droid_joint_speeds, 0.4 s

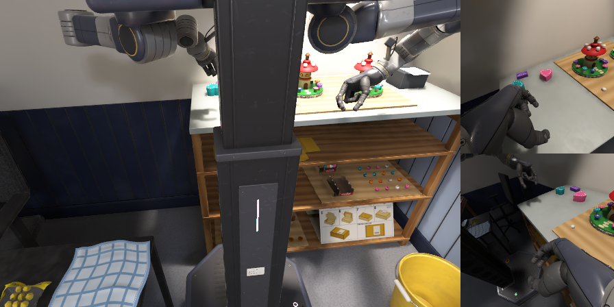R joints 106 99 -120 95 142 -82 -59, 187 -368 947, -58 40 -71, 69 71 -16, 24, tips 15 27 124, 24 66 126, 6 66 126, -10 40 66, -21 39 59. L joints 45 90 -96 134 46 -63 104, 368 23 1002, -4 -43 -90, -100 9 0, 32, tips 15 -14 125, 15 -80 126, 7 -43 74, -10 -40 66, -22 -39 60. Torso joints 584. Base. Camera -568 82 1303, 83 -6 -55, -9 -100 -3

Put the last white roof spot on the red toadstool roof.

[-0.17, 0.14, 0.63, 0.36, -0.10, 0.29, 0.22, 0.75, 0.000, 0.000, 0.000, 0.000, 0.000, 0.000, 0.000, 0.000, 0.000, 0.000, 0.000, 0.000, 0.000, 0.000, 0.000, 0.00, 0.00, -0.01, 0.00, -0.01, 0.00, 0.00, 0.66, 0.000, 0.000, 0.000, 0.000, 0.000, 0.000, 0.000, 0.000, 0.000, 0.000, 0.000, 0.000, 0.000, 0.000, 0.000, 0.002, 0.000, 0.000, 0.000]
